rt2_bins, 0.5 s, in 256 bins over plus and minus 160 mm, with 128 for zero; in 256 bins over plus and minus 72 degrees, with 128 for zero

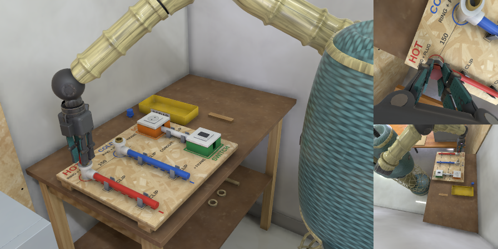R 781 229 118, 0 0 -100, -99 -16 0, 21. Base. Camera 10 809 739, 48 -72 -50, -84 -54 -3

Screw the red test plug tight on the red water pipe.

0 128 128 128 128 128 128 167 128 128 128
